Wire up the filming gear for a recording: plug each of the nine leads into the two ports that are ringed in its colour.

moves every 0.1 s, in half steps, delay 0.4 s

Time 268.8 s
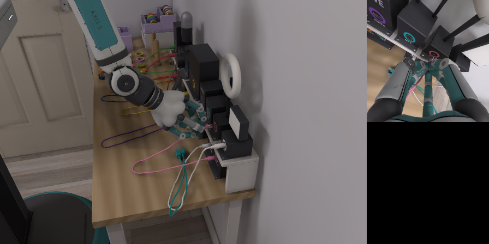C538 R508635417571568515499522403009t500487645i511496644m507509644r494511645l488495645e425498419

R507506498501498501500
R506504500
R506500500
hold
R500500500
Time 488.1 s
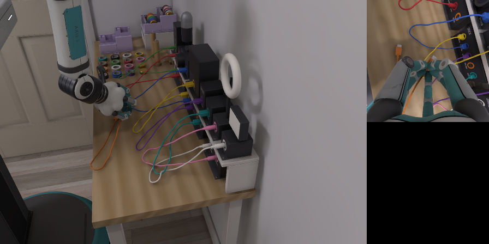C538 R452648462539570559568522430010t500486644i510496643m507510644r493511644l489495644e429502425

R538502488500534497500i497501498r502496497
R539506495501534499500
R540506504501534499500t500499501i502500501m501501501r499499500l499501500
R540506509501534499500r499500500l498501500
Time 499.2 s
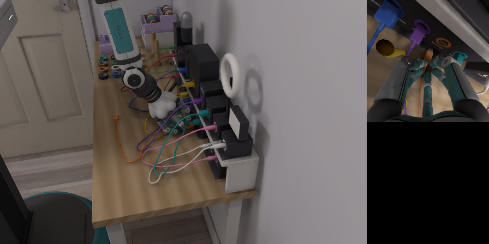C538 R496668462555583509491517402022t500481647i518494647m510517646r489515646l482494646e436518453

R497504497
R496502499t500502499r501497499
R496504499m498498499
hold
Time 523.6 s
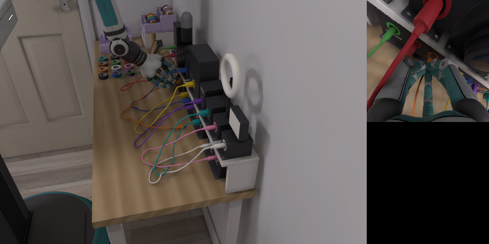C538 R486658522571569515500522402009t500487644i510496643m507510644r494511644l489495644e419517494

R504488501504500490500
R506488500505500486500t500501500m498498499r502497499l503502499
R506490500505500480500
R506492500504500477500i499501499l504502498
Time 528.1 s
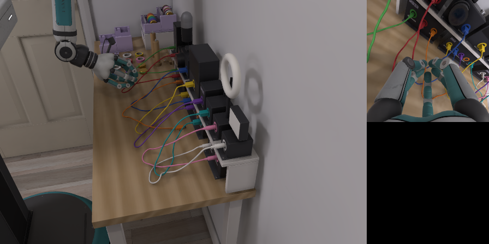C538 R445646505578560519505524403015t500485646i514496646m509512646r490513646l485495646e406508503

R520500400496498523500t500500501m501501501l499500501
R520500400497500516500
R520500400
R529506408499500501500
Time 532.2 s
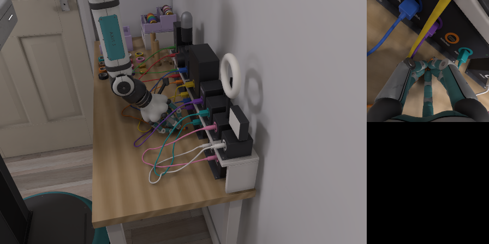C538 R490668463560578518503520402013t500486646i513495647m509512647r492512646l485495647e436518450

R499494499502500491500
R497494500504500490500
R497494497504500490500
R497492497502500491500
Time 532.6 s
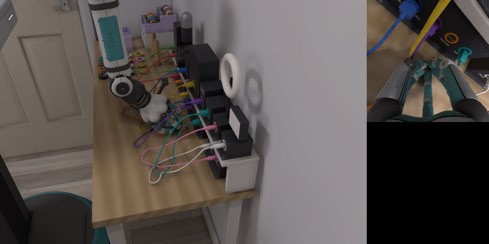C538 R490667463563576518504520402013t500486646i514495647m509512647r492512647l485495647e437519450

R497488497
R499484499
R499480499
R499478499
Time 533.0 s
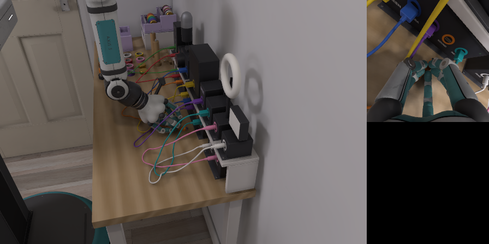C538 R490666463567572519505522403013t500486646i514495647m509512647r492512647l485495647e437520449

R499484499
hold
hold
R484496497497502506500t500498500i502500500m501501500r499501500l499499500
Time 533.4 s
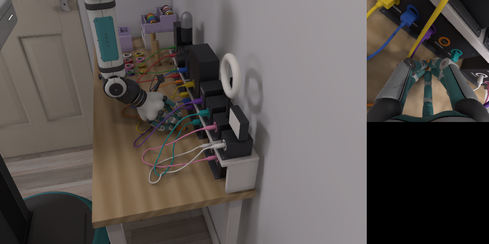C538 R490663463568571520505522403013t500486646i514495647m509512647r492512647l485496647e436518449

R468492490496506513500t500494500i505498500m503504500r497504500l495498500
R461490489498508514500t500494500i506498500m503505500r496505500
R463494491496506513500
R477496493498504509500i502499500l498499500
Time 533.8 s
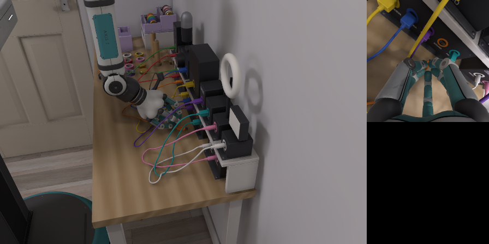C538 R488662462567572519504521402014t500485646i514495647m509512647r491512647l485496647e435515449

Rm501501500
hold
hold
hold
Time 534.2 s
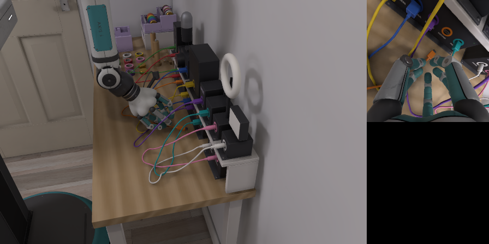C538 R481661460561578514498519402025t500479646i520494646m512517647r488517647l481494647e434510450

R513502504500508500500
R529508507500516500500
R534512510499520501500
R534514510499520501500
R527520506500514500500
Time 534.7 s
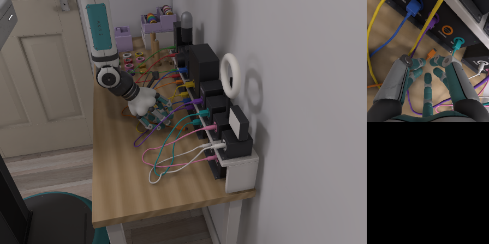C538 R483661460561578513495519402026t500479646i520493646m512517647r488517647l480493647e434510451

R520522502500508500500
R511520499
R506514500
R500508497
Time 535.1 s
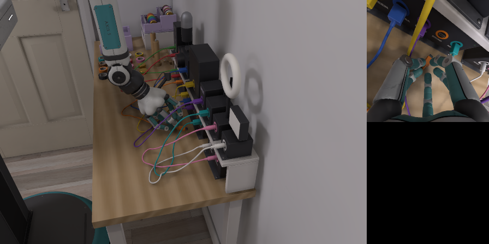C538 R490665462561579504482519403026t500479646i520493646m512517647r488517647l480493647e434515457

R499502499
Rl498501501
Rr498501501
Rl497501501
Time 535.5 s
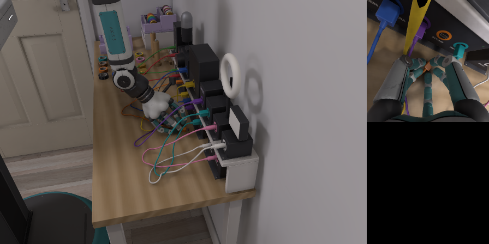C538 R492668462561579503480519404025t500479646i520493646m512517647r489517646l481493646e435518457

hold
Rr497501501l496501501
Rr497501502
R500500497501502499500r496501502
R501500499501508499500l495501502
R504502501499512499500r496502502
R506502503499516499500l496500502
R506502503500516500500
R504504501
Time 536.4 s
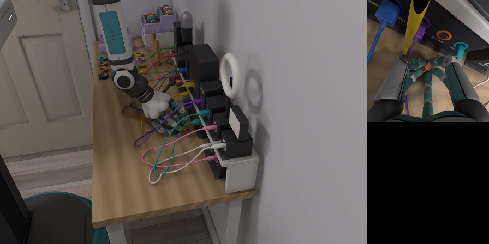C538 R492668462561579502479519404025t500479646i520493646m512517647r489516646l481493646e435518458

R503506500t500501500i499501500m499499500r499500501l499499502
R499506499t500502499i497501499m498497499r501497499l501499500
R499508499t500505497i493503496m495493496r504494496l506501497
R499508499t500506497i492503496m495493496r504493496l506502497
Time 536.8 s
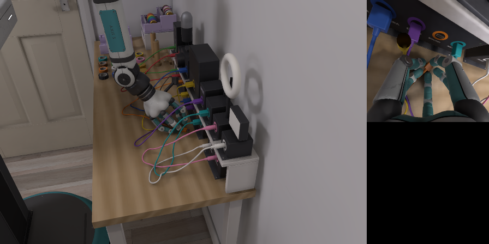C538 R493668463561579496470519407025t500479646i520493646m512517647r489516647l481495646e435519461

R496506499
R494504497t500501500i498500499m499498499r500497499l501501499
R494504497l500502500
hold
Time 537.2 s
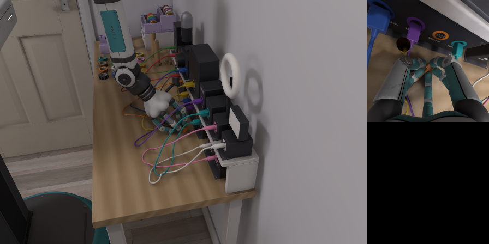C538 R493669463561579496469519407016t500483645i515495644m509513644r492512644l486495644e435520461

Rt500501500r499499500
R496502499
hold
Ri499501500r499498500l500502500
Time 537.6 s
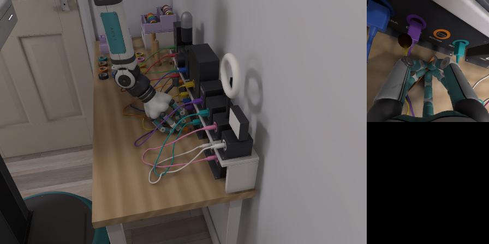C538 R493670463562579496469519407011t500485644i512496643m509510643r494510643l489494643e435520461

Rm498499499
hold
hold
R496502499500500494500t500501500r499498500l500503500
R494502500499500489500
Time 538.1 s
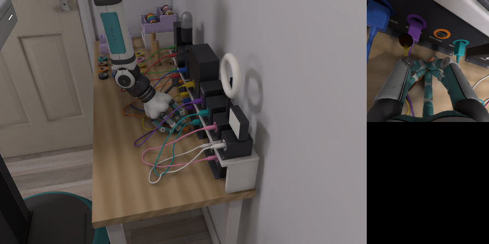C538 R493670463562579496469519407011t500485644i512496643m509510643r494510643l489494643e435520461

R494500500498500487500
R494498497498500487500r499498500
R496496499500500492500i499501500m498498499
R497494497r500497499
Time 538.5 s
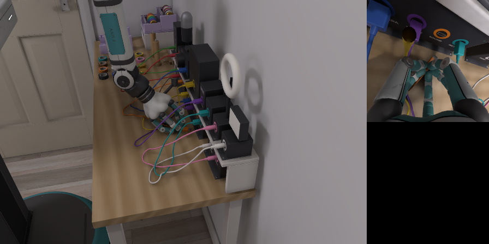C538 R493670463565576495469520407010t500485644i512496643m508510643r495510643l489494643e435522462

R497490497
R497486497t500499500i502500501m500501501r499500500l499501500
R499480499
R500476500
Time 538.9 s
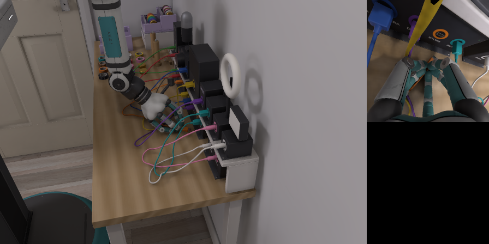C538 R492669463569572495471521407010t500486644i511496643m508510643r494511644l488494644e435523463

R499476499t500500501l500501500
R499480499m499499500r500498500
R501486499t500502500i499500500m499498499r501497499l502502500
Rt500502499i497501499m498497499l503502499
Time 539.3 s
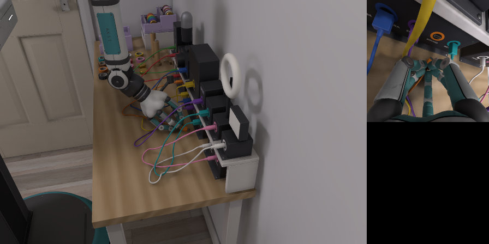C538 R492665463569572495471521407012t500485644i513496644m508511644r493511644l487495644e434519463

Rt500503499i496501499m498497498r502496498l504503498
Rt500503499m497497498r503495498l504503498
Ri497501499
Rl504503498
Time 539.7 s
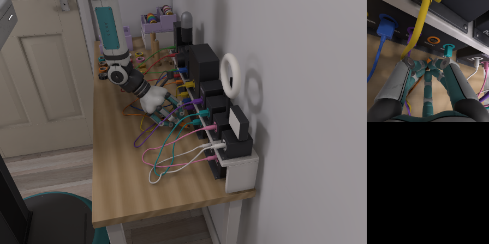C538 R492662463569572495471521407010t500486645i512496644m508510644r493511644l488495645e434517462

R497498497t500502499i497501499m498497499
Rt500497502i505499503m503504503r497502502l496500502
Rt500498501i503499502m502503502r498501501l498501501
Rt500498502i503499502m502503502r498502502l497500502
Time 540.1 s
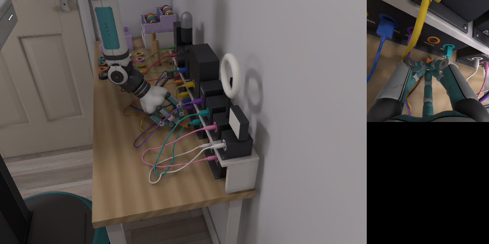C538 R492662463569572495471521407008t500487645i511496644m507509644r494510645l489495645e434517462

Rt500500501m500501501r499501501l499501501
hold
hold
R487494494500494503500t500498500i502499500m501501500r499502500l498499500
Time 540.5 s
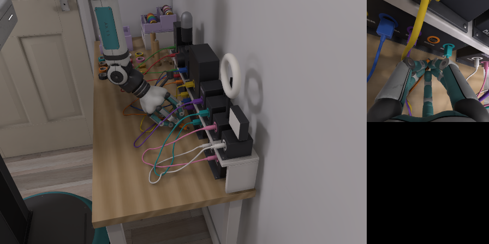C538 R492662463569572495471521407013t500485646i513496646m509512646r492512646l486495646e434517462

R474492487500488506500t500494500i506498500m503504500r497504500l495498500
R465488482500484508500t500494500r497504500l495498500
R461486481501480511500m503503500
R464488481501482511500
